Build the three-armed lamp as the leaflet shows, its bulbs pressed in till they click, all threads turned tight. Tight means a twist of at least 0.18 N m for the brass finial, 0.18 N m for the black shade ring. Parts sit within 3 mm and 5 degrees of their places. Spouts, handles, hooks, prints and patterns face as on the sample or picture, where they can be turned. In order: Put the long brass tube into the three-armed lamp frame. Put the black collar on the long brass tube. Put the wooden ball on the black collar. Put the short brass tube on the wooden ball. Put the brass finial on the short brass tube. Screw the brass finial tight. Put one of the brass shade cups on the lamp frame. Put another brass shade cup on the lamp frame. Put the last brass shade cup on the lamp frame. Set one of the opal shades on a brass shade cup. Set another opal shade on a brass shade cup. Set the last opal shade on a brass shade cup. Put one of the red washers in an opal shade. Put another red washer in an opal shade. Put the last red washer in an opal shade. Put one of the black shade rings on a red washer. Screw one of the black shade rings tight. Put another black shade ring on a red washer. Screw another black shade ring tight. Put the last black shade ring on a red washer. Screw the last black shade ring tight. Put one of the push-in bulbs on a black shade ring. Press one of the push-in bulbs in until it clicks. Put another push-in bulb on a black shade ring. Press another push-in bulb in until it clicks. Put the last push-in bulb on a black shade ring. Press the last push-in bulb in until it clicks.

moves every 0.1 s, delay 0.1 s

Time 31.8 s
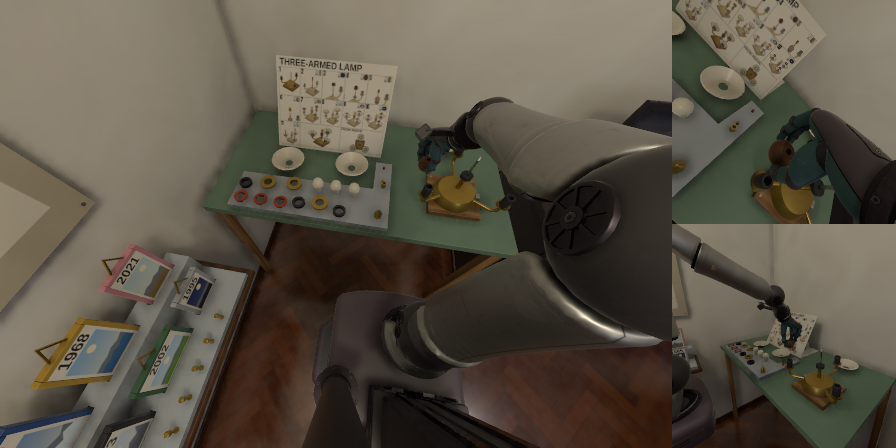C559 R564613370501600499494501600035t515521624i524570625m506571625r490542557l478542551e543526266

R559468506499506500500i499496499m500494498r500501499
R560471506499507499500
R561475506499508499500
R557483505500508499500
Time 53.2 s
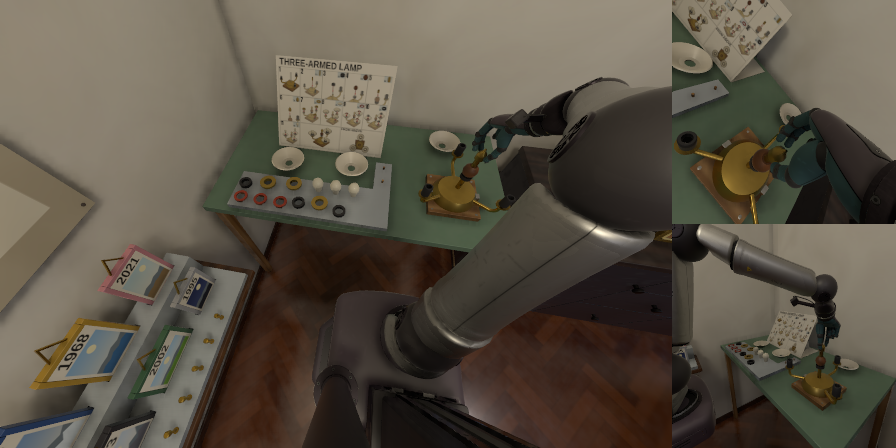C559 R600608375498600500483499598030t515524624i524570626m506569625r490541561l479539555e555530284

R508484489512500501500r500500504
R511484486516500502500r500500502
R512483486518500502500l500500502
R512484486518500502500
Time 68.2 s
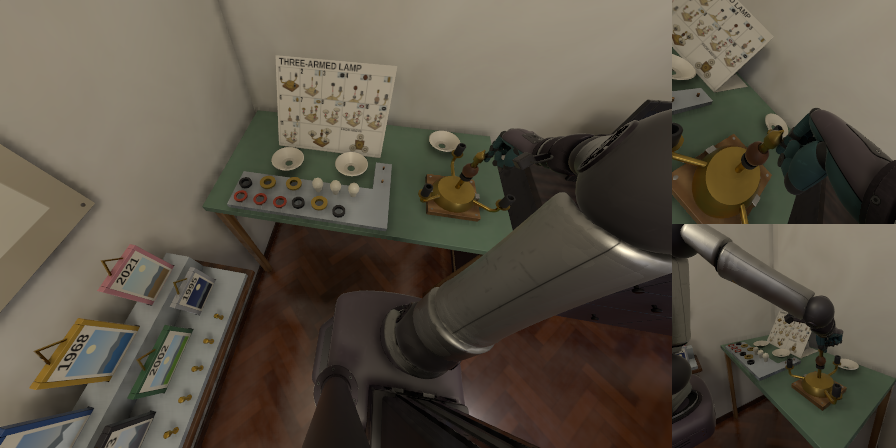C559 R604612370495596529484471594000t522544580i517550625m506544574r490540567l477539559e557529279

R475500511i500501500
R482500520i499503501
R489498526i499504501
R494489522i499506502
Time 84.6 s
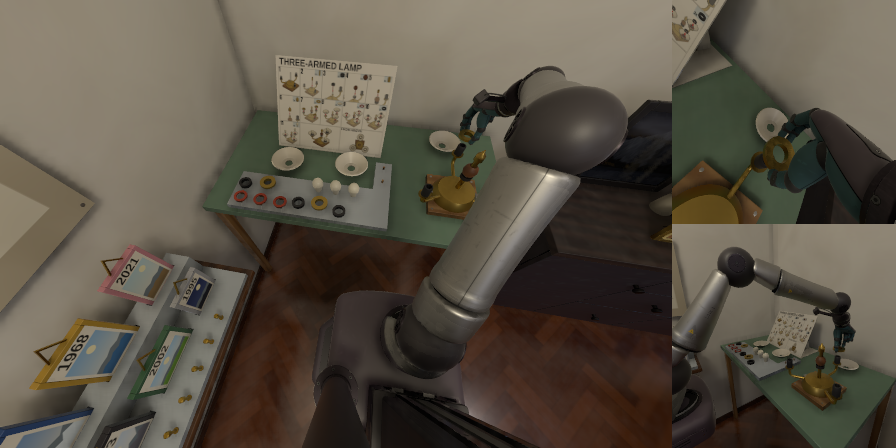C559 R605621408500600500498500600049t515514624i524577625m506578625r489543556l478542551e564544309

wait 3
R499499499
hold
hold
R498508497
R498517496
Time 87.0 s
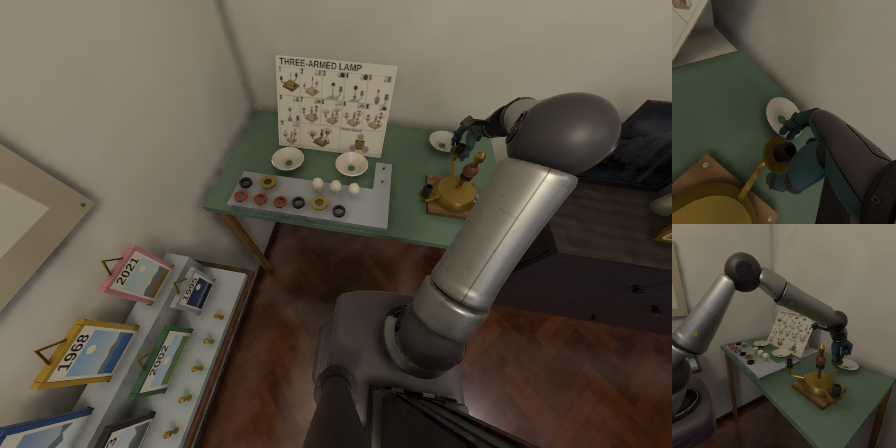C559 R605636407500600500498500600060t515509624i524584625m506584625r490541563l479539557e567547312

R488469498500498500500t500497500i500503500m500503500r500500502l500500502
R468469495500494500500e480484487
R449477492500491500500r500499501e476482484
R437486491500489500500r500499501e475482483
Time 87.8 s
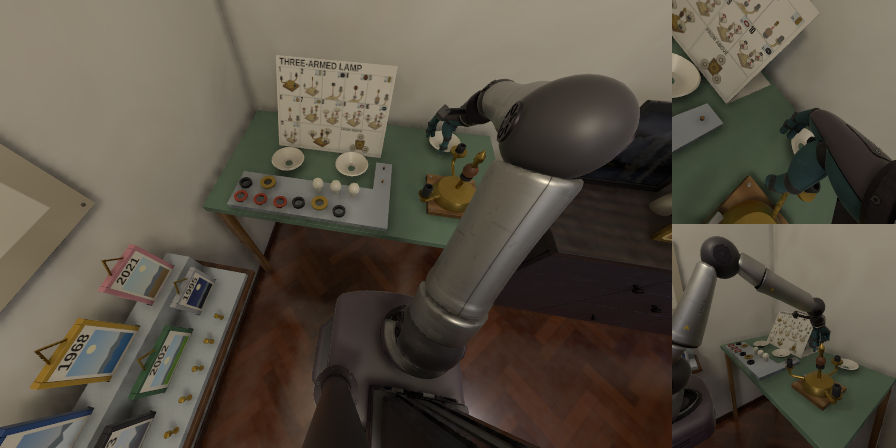C559 R577625404501600500480500598066t515506624i524587625m506587625r490540566l478539559e556538303

R431502490500488501500
R431503490500488501500
R431503491500488500500
R432504490500488500500
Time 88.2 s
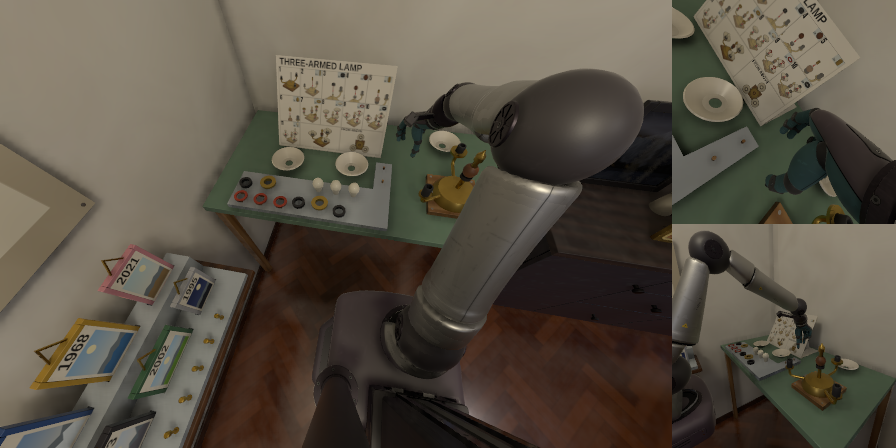C559 R553626401500600500466500594066t515506624i524587625m506587625r490540566l478539559e550535299

R432504490500488500500
R432505490500488501500
R432505491500488500500
R432507490500488500500
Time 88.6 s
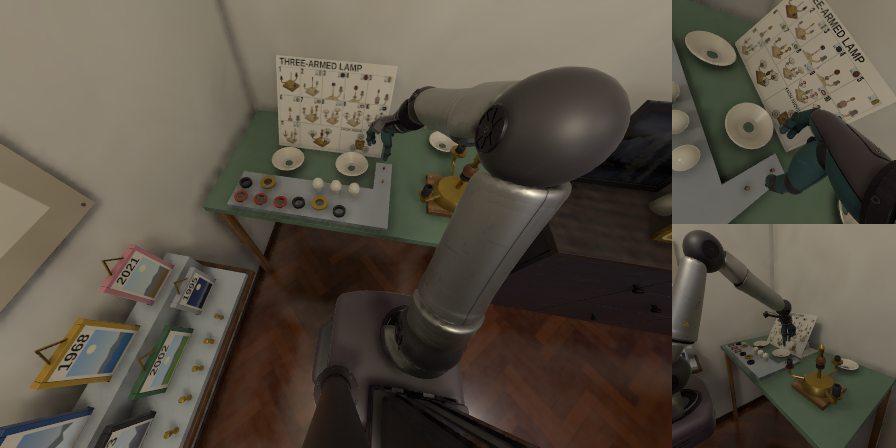C559 R530628398500600500453500588066t515506624i524587625m506587625r490540566l478539559e545534297

R432507490500488500500
R432507490500488501500e481504507
R432507491500488501500
R432507491500488501500
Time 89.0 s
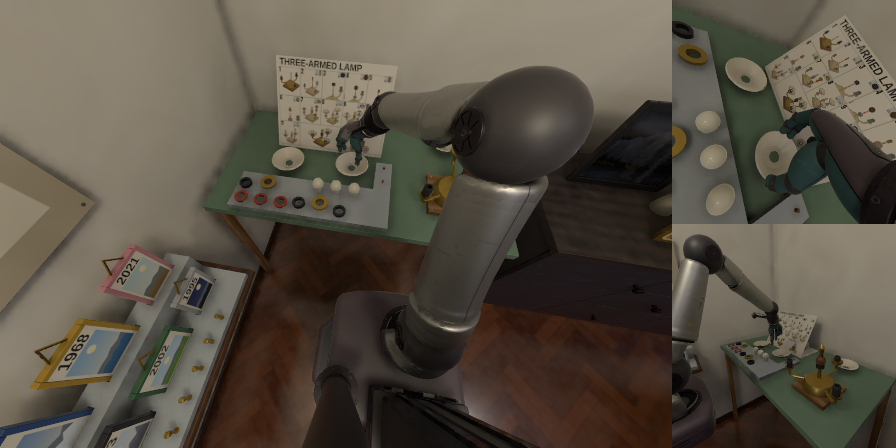C559 R506630395500600500441500581066t515506624i524587625m506587625r490540566l478539559e540534299

R432508491500488500500
R432508490500488500500
R433509490501488500500
R433510490500488501500
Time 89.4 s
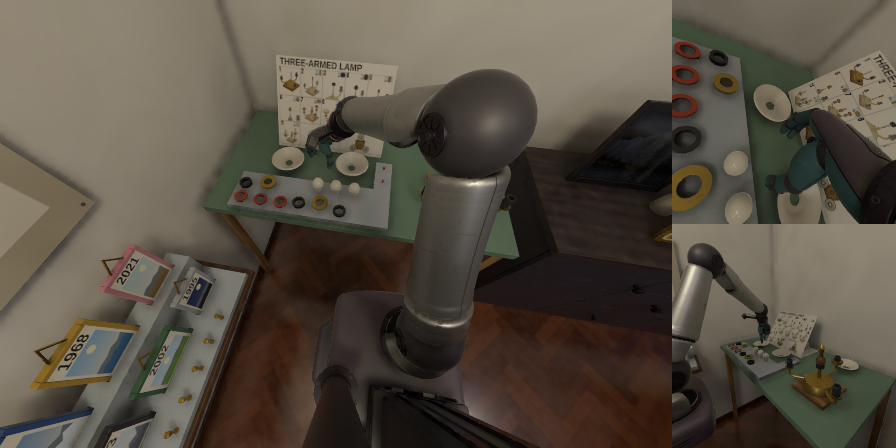C559 R483633392501600500430501572066t515506624i524587625m506587625r490540566l478539559e533536303

R433511490500488501500
R433511490500488501500
R433512490501488500500
R434514490501490500500
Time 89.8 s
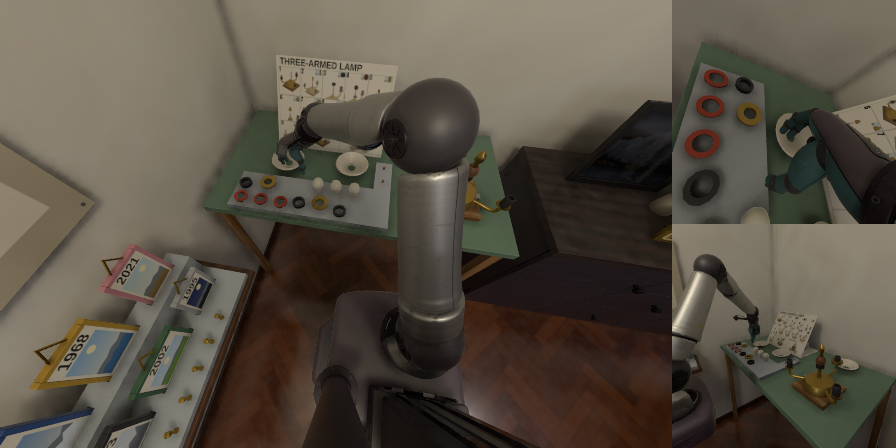C559 R460637389500600500421500561066t515506624i524587625m506587625r490540566l478539559e525541308

R441515491500492500500
R452514493500496501500
R468510495
R483505497
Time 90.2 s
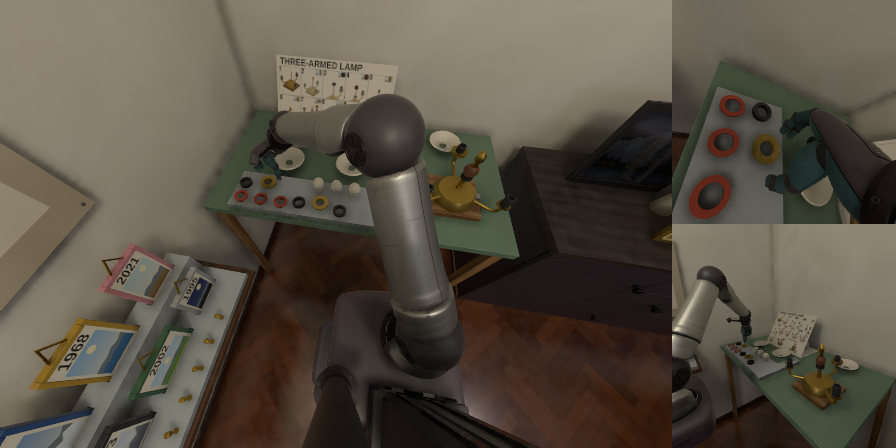C559 R441643386500600500416501554066t515506624i524587625m506587625r490540566l478539559e514548312

R494501498
hold
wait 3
R502499499
hold
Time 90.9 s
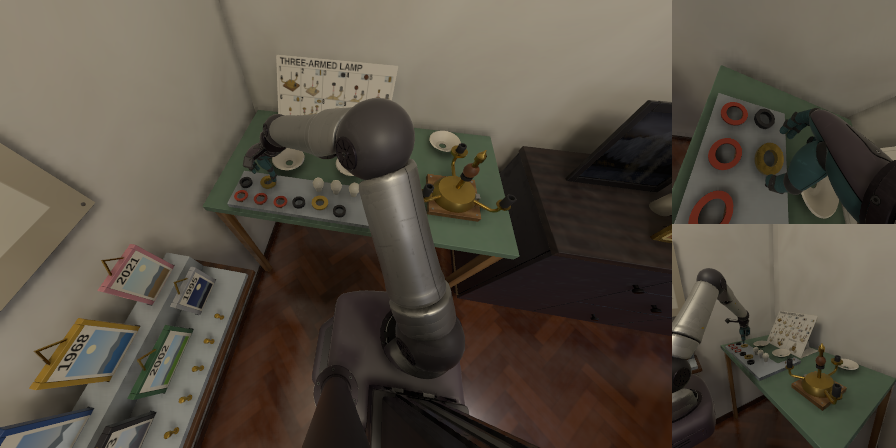C559 R437643386500600500416500554066t515506624i524587625m506587625r490540566l478539559e512549313

R502498500
hold
hold
R501499499
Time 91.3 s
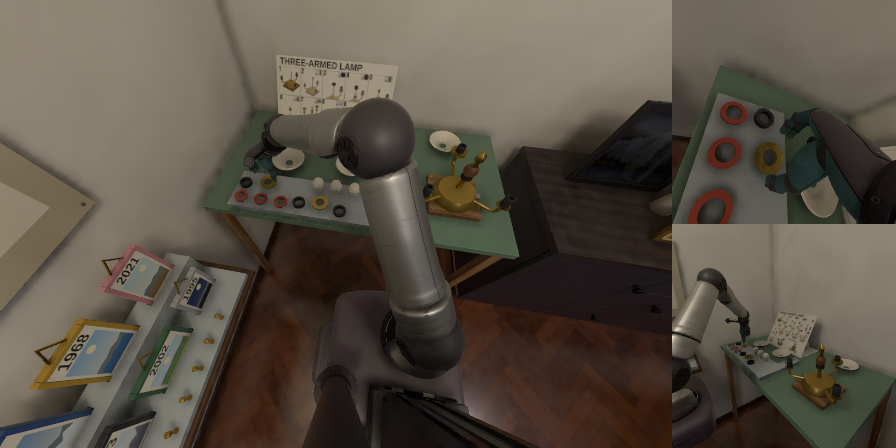C559 R438643386500600500416500554066t515506624i524587625m506587625r490540566l478539559e512549313

hold
R501501498
R501507499
R502513499
R502517499
R502517499
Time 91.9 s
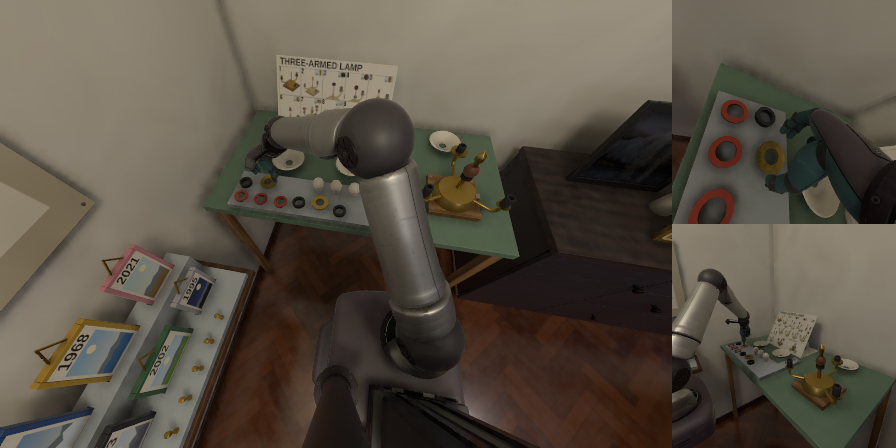C559 R438645386500600500416500554066t515506624i524587625m506587625r490540566l478539559e512550314

R502515499
R501513499t500505500i500495500m500495500
R501509499
R501507499t500505500i500495500m500495500
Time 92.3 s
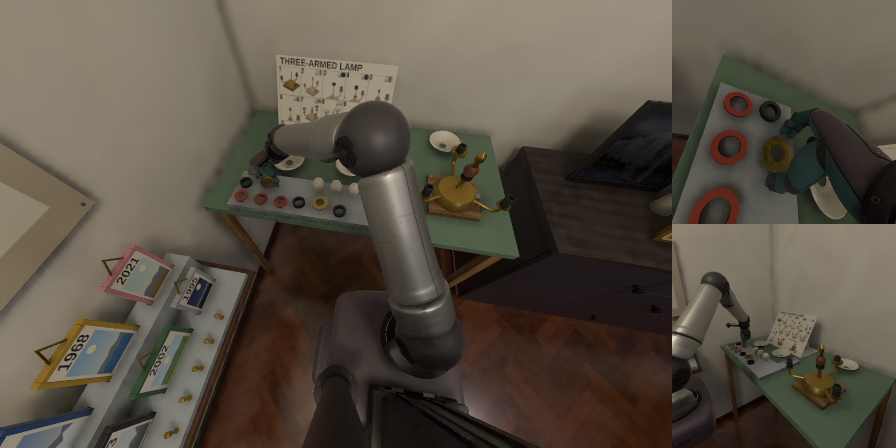C559 R438651386500600500416500554064t515507624i524586625m506586625r490540566l478539559e512552316

R501503499t500505500i500495500m500495500
Rt500504500i500495500m500495500
Rt500504500i500495500m500495500
Rt500499500i500499500m500499500
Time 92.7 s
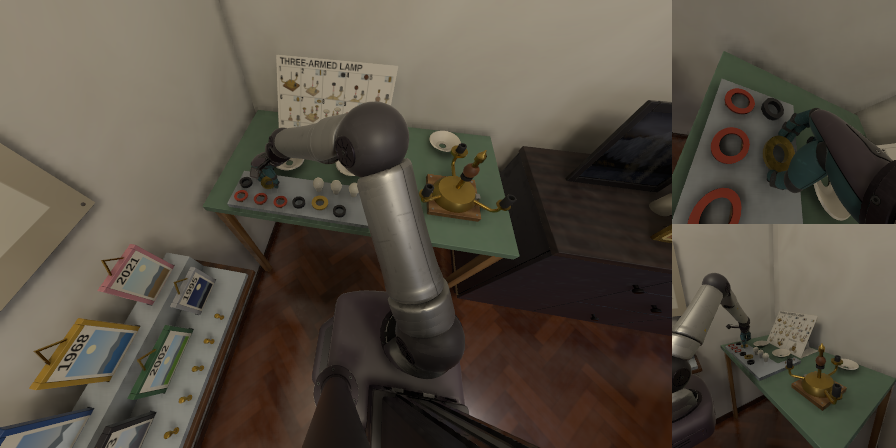C559 R438653386500600500416500554052t515512624i524580625m506580626r490540566l478539559e511553317

Rt500505500i500499500m500498499r500500499
Rt501510499i499497500m500497499r500500497l501500498
Rt501513499i499495500m500495499
Ri499495499r500500497l501501497
R501495499t500512499i500493499m500493499r500500497e495498496
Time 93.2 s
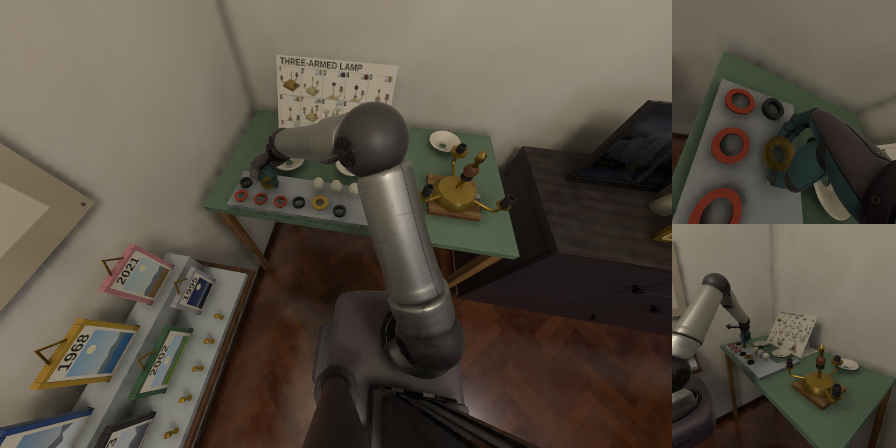C559 R438653386500600500416500554050t515514624i524579626m506579625r490540564l479540558e511553317

R501487499l501500498e496495493
R508478498r500500497l500500498e503489489
R520470496l500500498e515482487
R536466493
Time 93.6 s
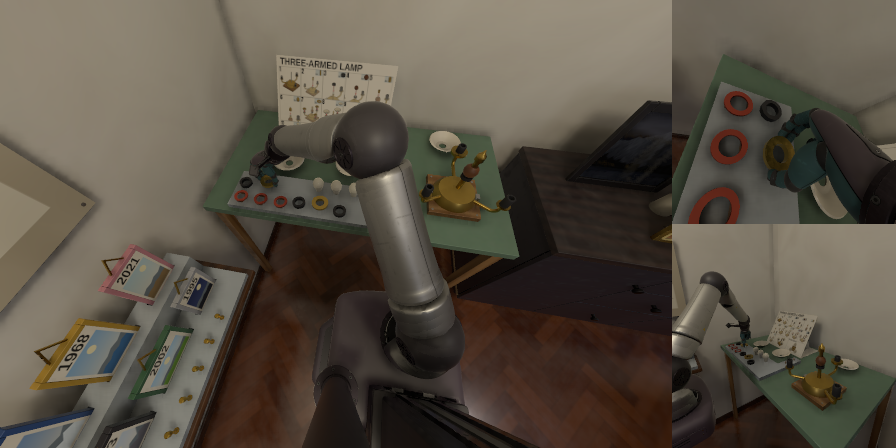C559 R439650386500600500416500554049t515514625i524578625m506578625r490540561l479540555e511551315

R549463490r500501497l500501498
R557464489
R561466488500501499500
R563469488500503499500r500501498l500501498
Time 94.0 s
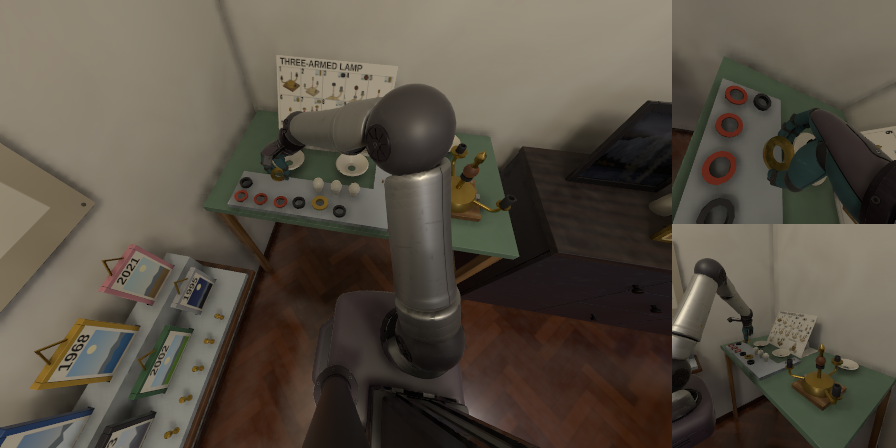C559 R453639383500600500416499554049t515514625i524578625m506578625r490541558l478541553e522542308

R564470487500504500500
R565471487499504500500
R565472487499505500500r499502499
R565473487499506500500
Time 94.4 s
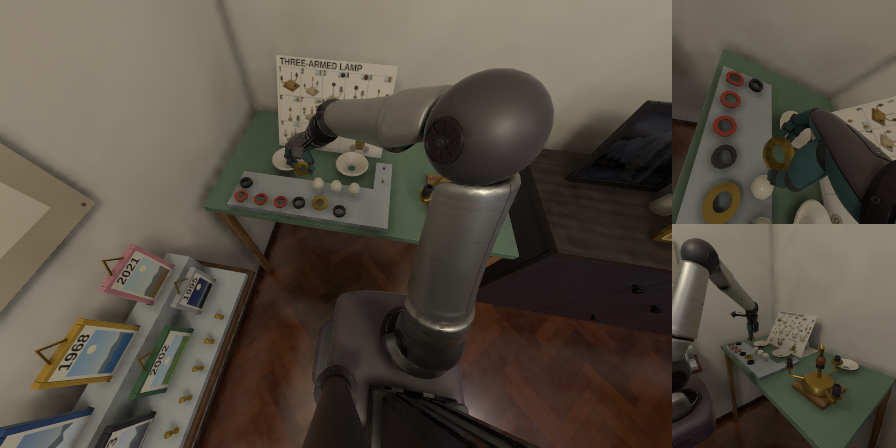C559 R474628380500600501418499557049t515514625i524578625m506578625r490542556l478542551e534534297

R565474488500507500500
R566475488500508500500
R566476488500508500500
R567477487500509499500
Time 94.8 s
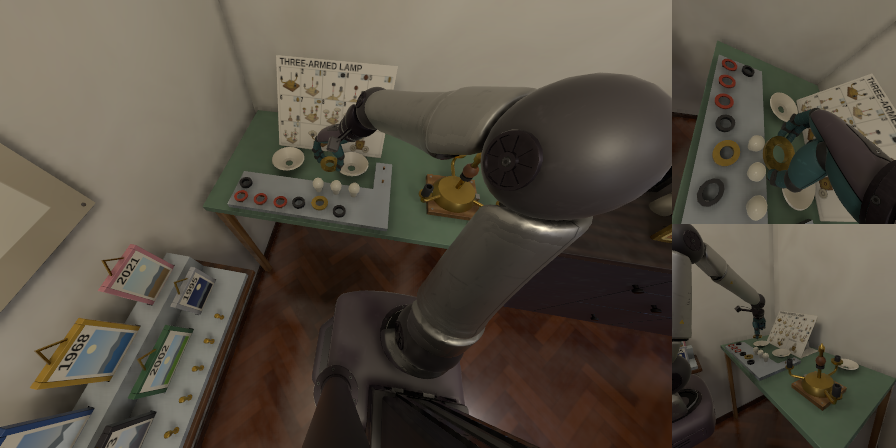C559 R496619376499600500423499563049t515514625i524578625m506578625r490543555l478542551e541529284

R567478487500510499500
R567479487500511500500
R567480487499512500500
R568482487499513500500
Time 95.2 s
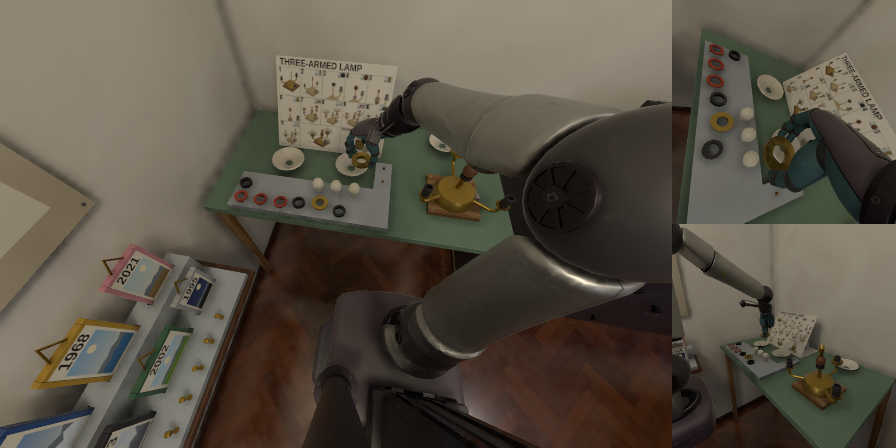C559 R519612372500600501431499572049t515514625i524578625m506578625r490543555l478542551e543526273

R568483487500514500500
R568484486500515500500
R568485486500516500500
R569486487500516499500
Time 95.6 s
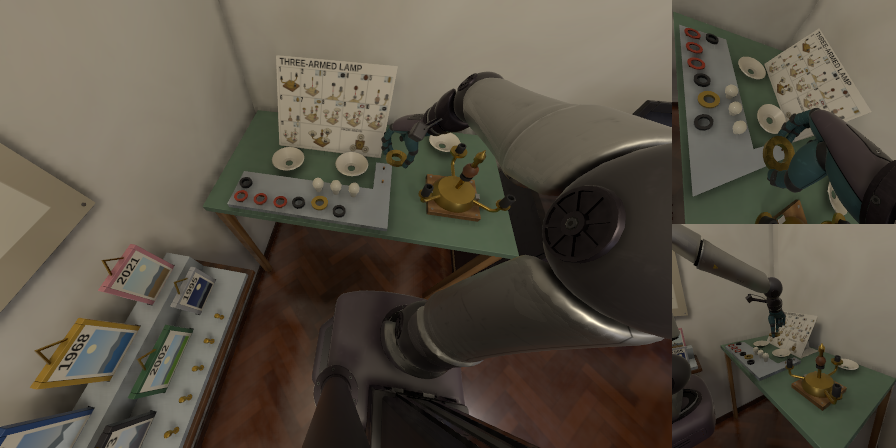C559 R542606368499600501443499582049t515514625i524578625m506578625r490543555l478542551e542526266

R569488487500517499500
R570490487500518500500
R570493487500519500500
R570496487500520500500t501513498i499494499
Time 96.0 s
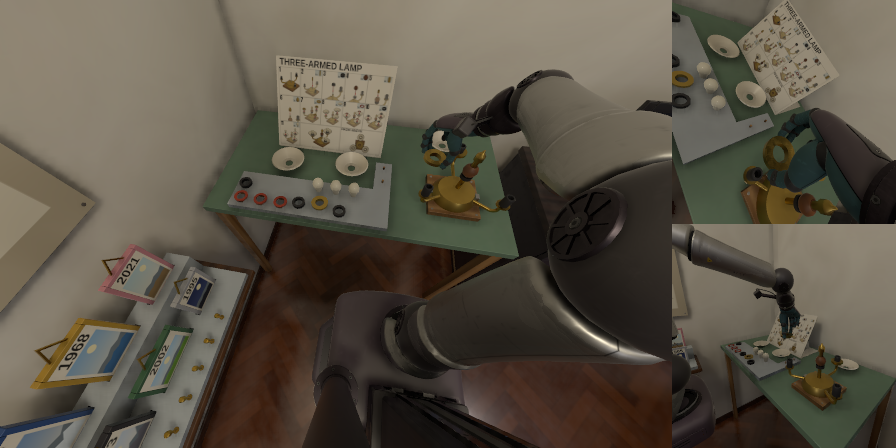C559 R565602364500600501460499592049t515514625i524578625m506578625r490543555l478542551e542526264

R569499487499521500500
R569502487499522500500
R569506486500522499500
R568511487500523499500
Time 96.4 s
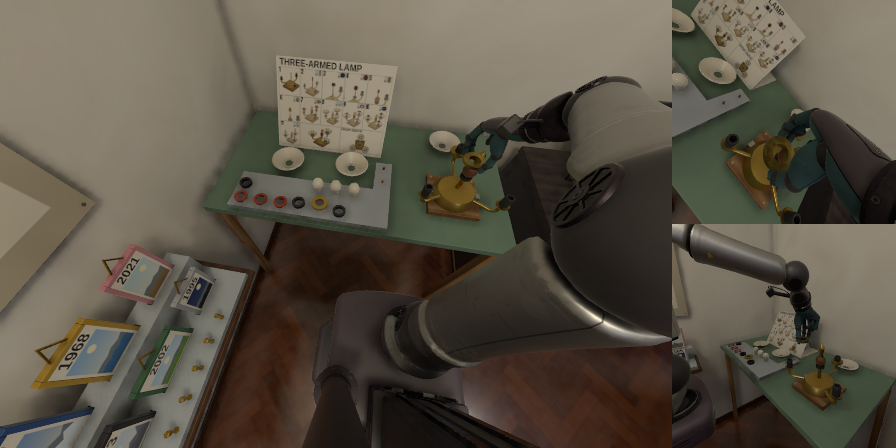C559 R589602360499600500484500599049t515514624i524578625m506578625r490543555l478542551e544526267

R565518487500524499500
R561526488500523500500
R557534489500522500500
R548538491500519499500
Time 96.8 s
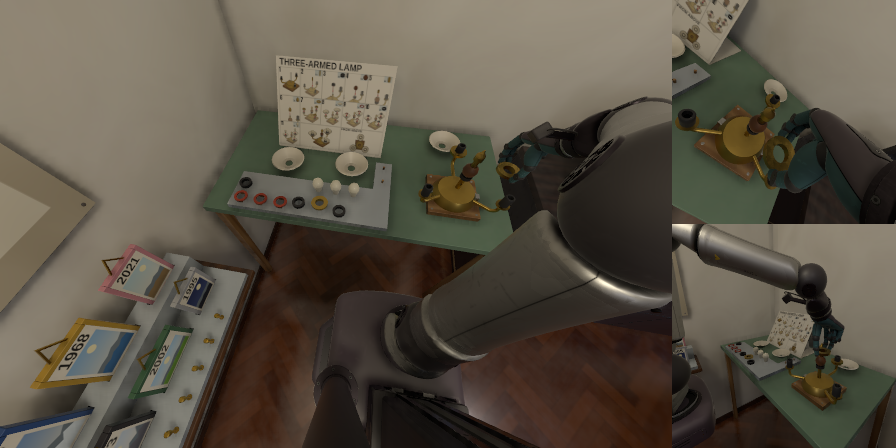C559 R612607356500600500511500599049t515514624i524578625m506578625r490543555l478542551e549527273

R535536493500514499500
R521528495500509499500
R510515497
hold
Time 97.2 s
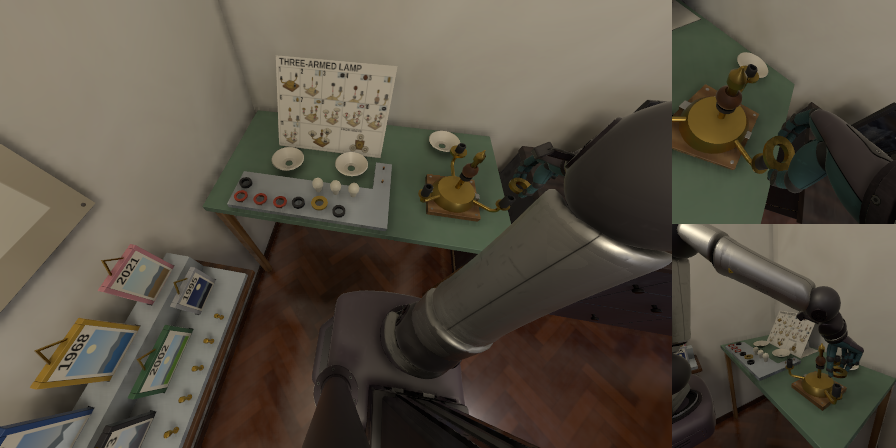C559 R625619354500600500530500596049t515514624i524578625m506578625r490543555l478542551e556529280

hold
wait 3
R499500499
R498500499
hold
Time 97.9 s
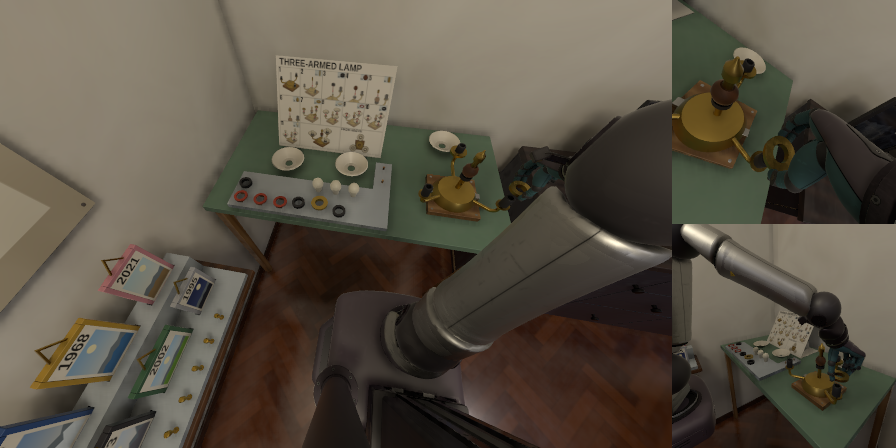C559 R626621353500600500531500595049t515514624i524578625m506578625r490543555l478542551e556529281

hold
hold
hold
R499508498
R499517498500500499500
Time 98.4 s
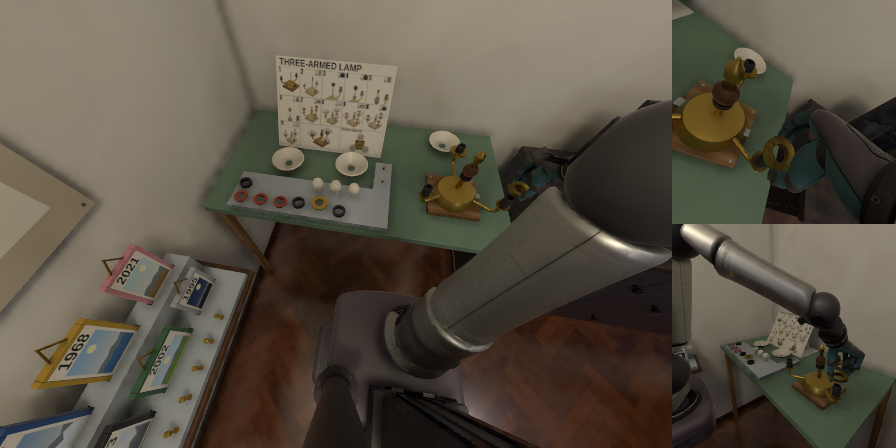C559 R626621353500600500531500595049t515514624i524578625m506578625r490543555l478542551e556529281

R499522497e504503508
R500520498
R499519499
R500519499
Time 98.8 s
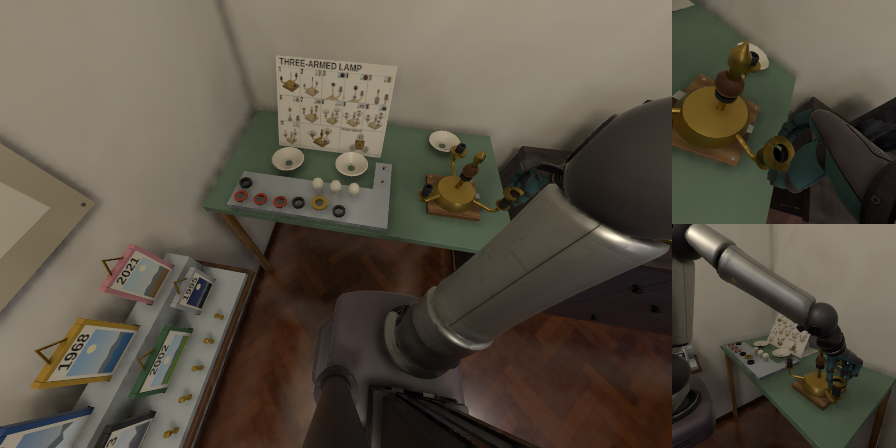C559 R626627353501600500531500595049t515514624i524578625m506578625r490543555l478542551e558530283

R500521499
R500520499t501509499i499495500m500495499
R500515499t500503500i500498500m500498500
R500509499t500499500i500501500m500501500
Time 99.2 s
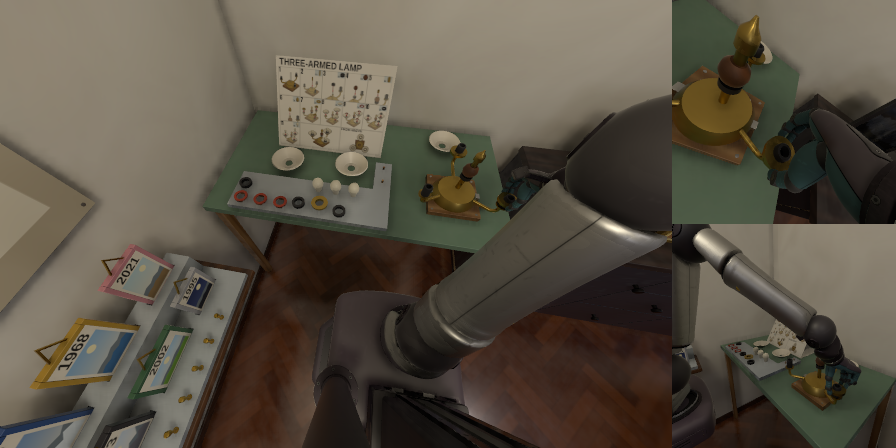C559 R626634353501600500531500595049t515514624i524578625m506578625r490543555l478542551e560531285

Rt500497500i500503500m500503500
Rt500495500i500505500m500505500
Ri500505500m500505500r500498504l500498503
Rt500498500l500499503
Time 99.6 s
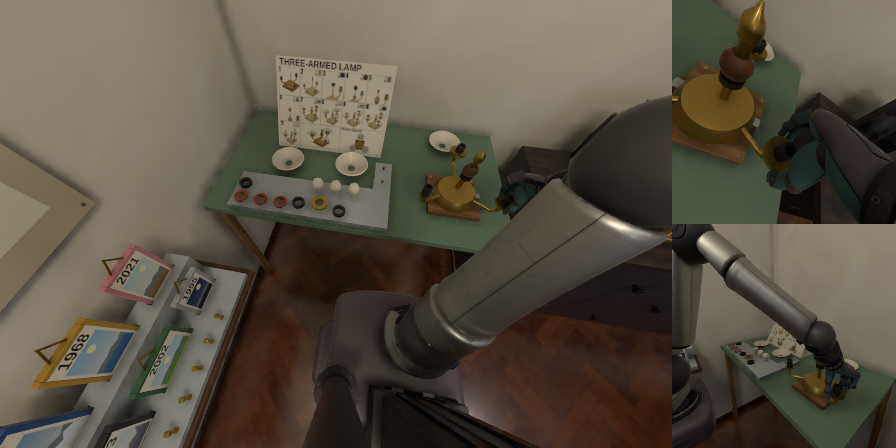C559 R626637353501600500531500595055t515511624i524581625m506581626r490543555l478542551e562532286

Rr500498507l501498506
Rt500501500r500500504l501499503
R499492499r500500502
R499479499r500500502l500500502
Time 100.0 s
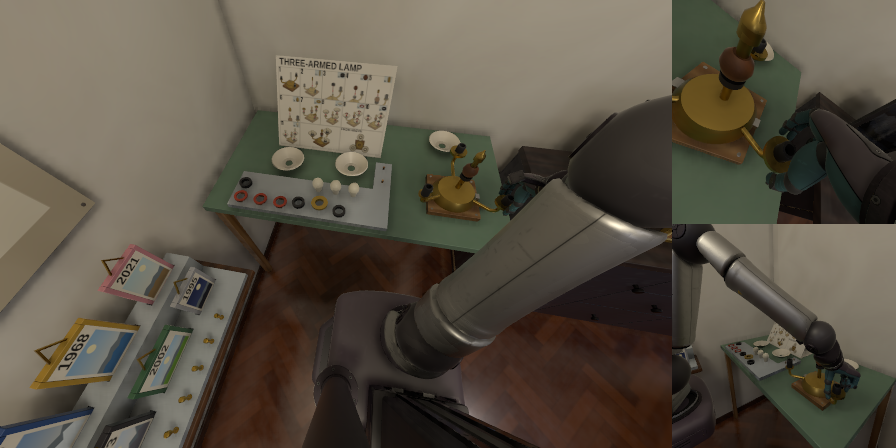C559 R626637353501600500531500595061t515509624i524584625m506585626r490541562l478540556e562532286

R497461499500496500500t500497500i499503500m500503500
R494447500500489500500r500500502
R485440500500482500500r500500502l501500502
R474441501500478500500i500501500
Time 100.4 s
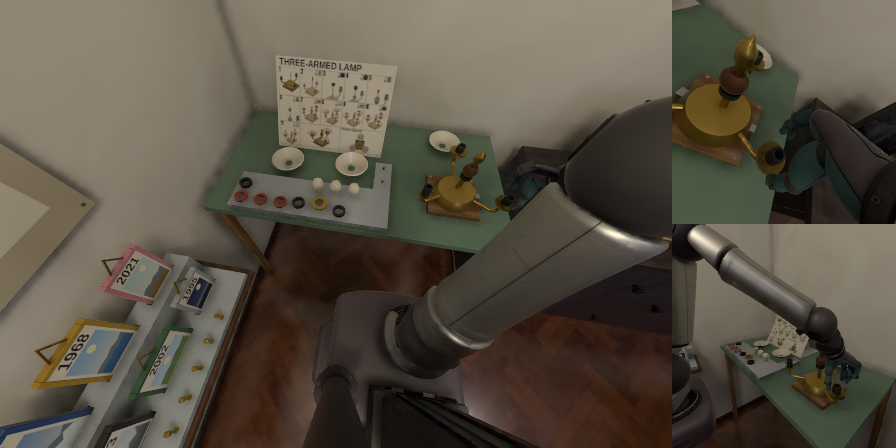C559 R625626353501600500527500596064t515507624i524586625m506587626r490541564l478540558e558530283

R461449502500477500500
R450461503500477500500r500499501l500499501
R442473504500477501500
R438484504500476501500
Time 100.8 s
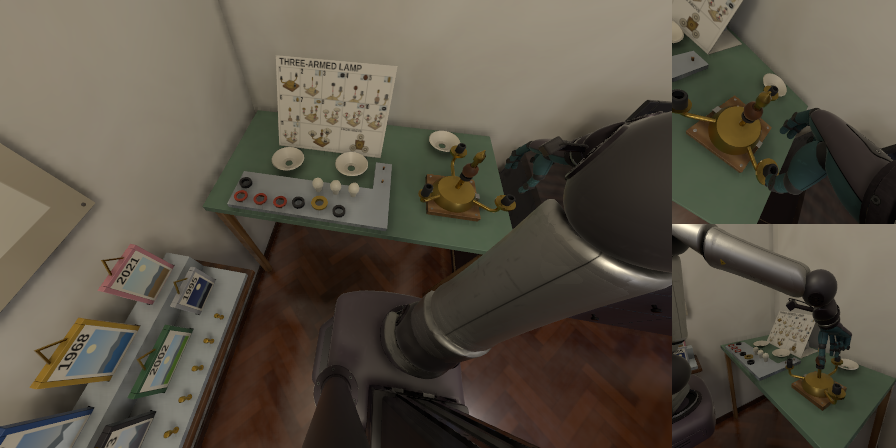C559 R614608354502600500501500600066t515506624i523587625m506587626r490541566l479539560e551527275

R437493504500476501500
R438499504500476500500
R439504504500477500500
R440507504500477500500
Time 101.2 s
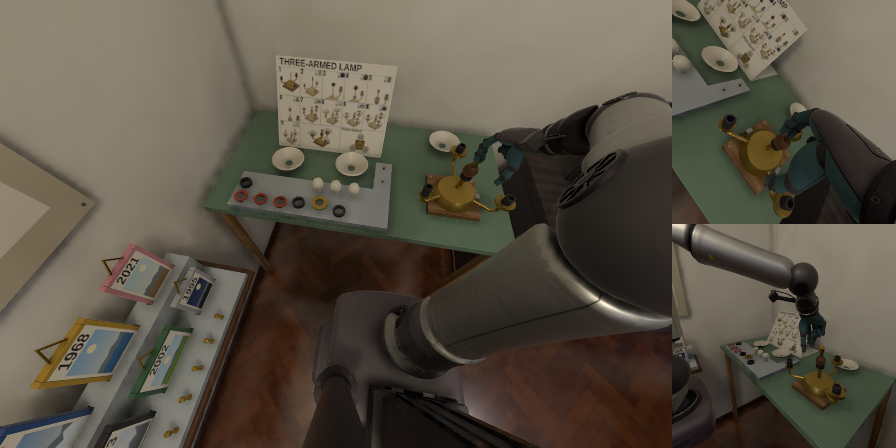C559 R593604356501600501473500596066t515506624i523587625m506587626r490540566l478539560e546526268

R441510504500477501500
R442512504500476501500
R443513504500476501500
R444514504500476501500
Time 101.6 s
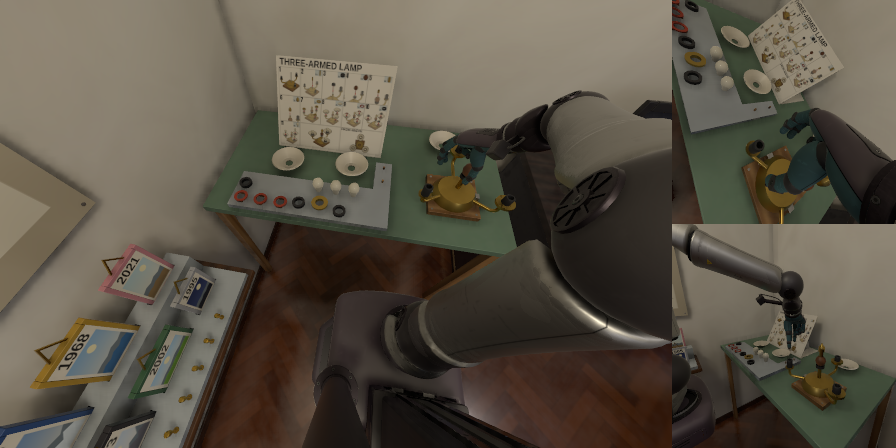C559 R572607357501600501448500585066t515506624i523587625m506587626r490540566l478539560e544526266

R446515504500477500500
R447516504500477500500
R448518503500477500500
R448518503500477501500
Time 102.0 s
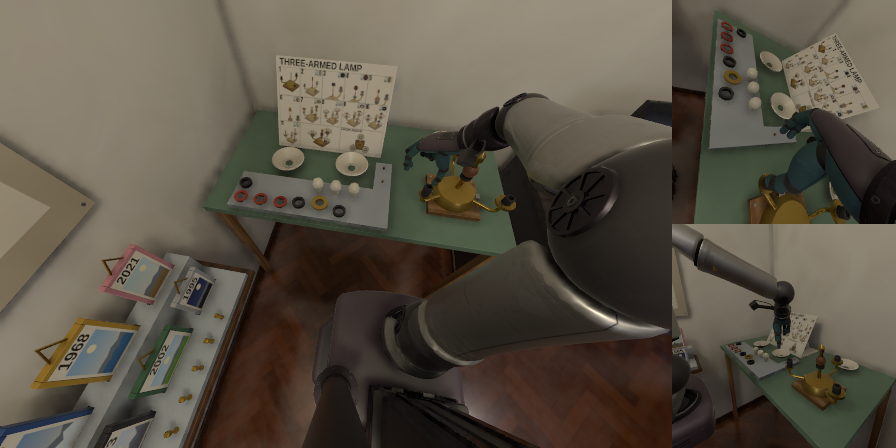C559 R553613359501600501426500567066t515506624i523587625m506587626r490540566l478539560e544526268

R449518503500477501500
R450519504500477501500
R451519504500476500500
R452520503500476500500
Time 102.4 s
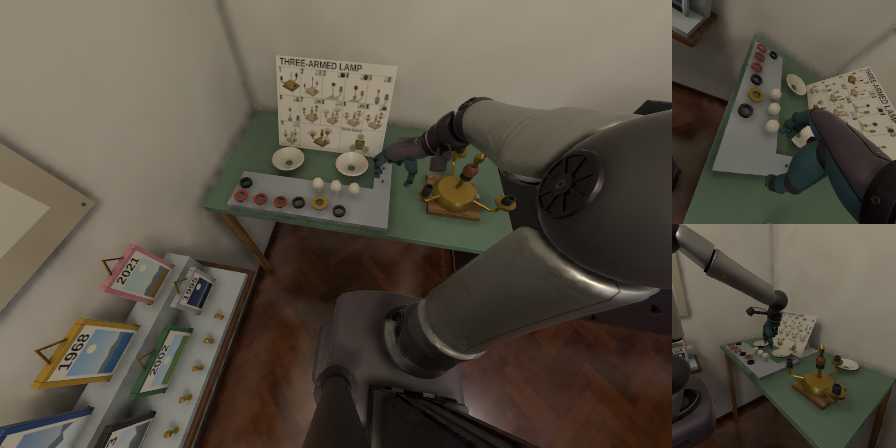C559 R536619360500600501410500545066t515506624i523587625m506587626r490540566l478539560e545527274

R453520503500476500500
R454520503500477501500
R454520503500477501500
R454520503500477501500
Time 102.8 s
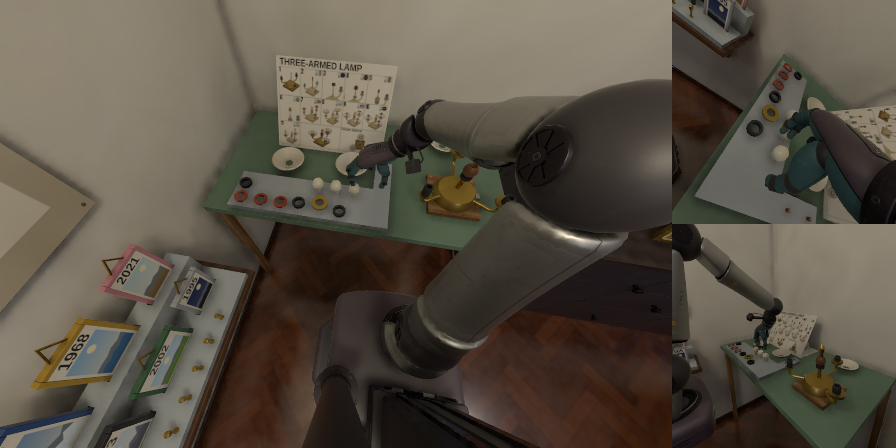C559 R519626361500600500402500518066t515506624i523587625m506587626r490540566l478539560e547529285

R455521502500477500500
R456521502500477500500
R456522502500477500500
R455523503500479500500
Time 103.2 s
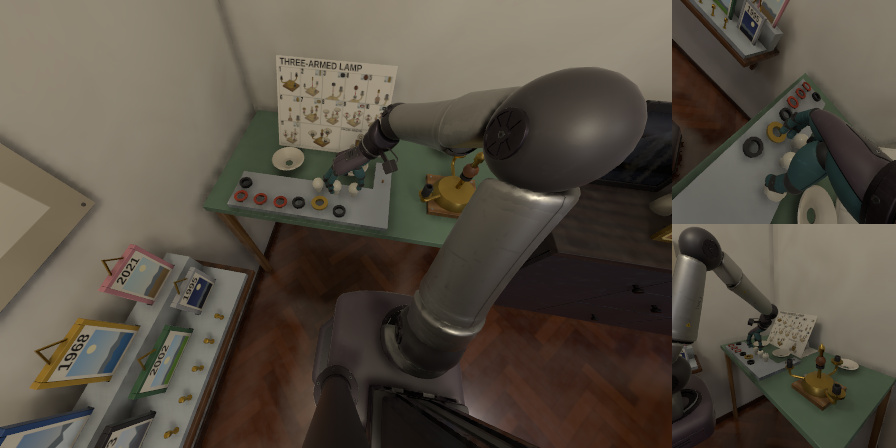C559 R504634362500600500400500490066t515506624i523587625m506587626r490540566l478539560e546533297

R457522503500483500500
R462520502501489500500e484516526
R472515501e487511517
Re492506508
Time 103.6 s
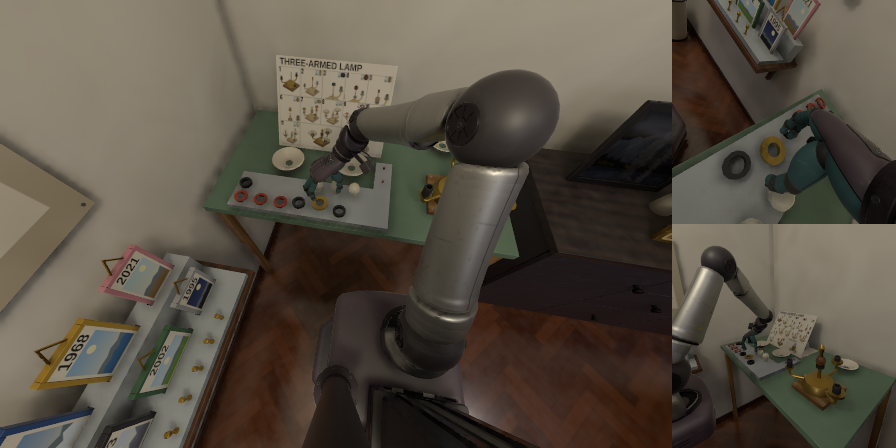C559 R489641364501600500405501469066t515506624i523587625m506587626r490540566l478539560e542540309

R495503499500500501500
hold
R501499499
hold
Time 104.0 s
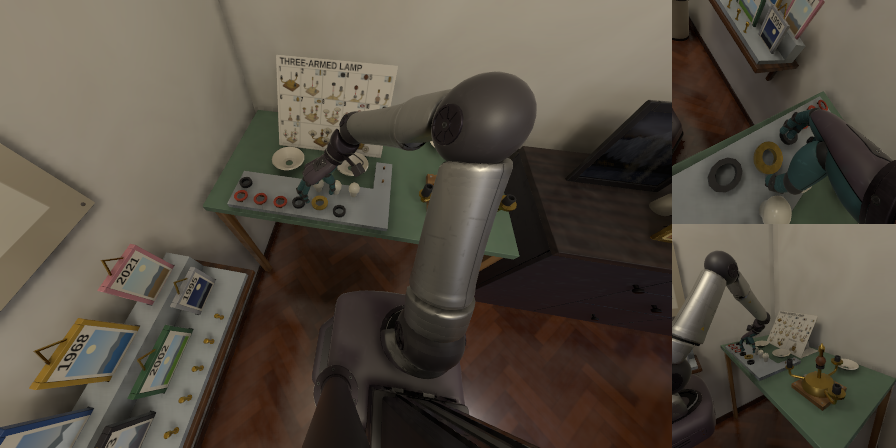C559 R485643364500600500405500468066t515506624i523587625m506587626r490540566l478539560e540541311

hold
R501503499500505500500
R501506499500511500500
R502509499500516500500
R502510499501518500500
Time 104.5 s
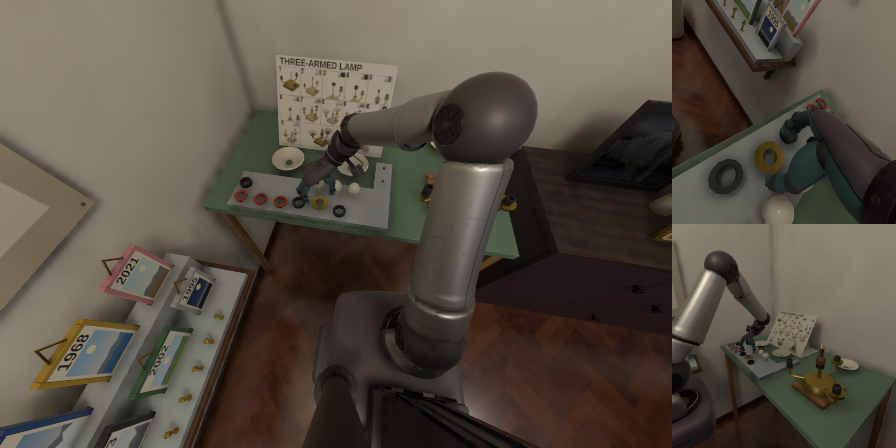C559 R485644364500600500404500472066t515506624i523587625m506587626r490540566l478539560e540541310

R502512500501517500500
R501513500500515500500
R501513499500511500500
R501512499t500505500i500495500m500495500
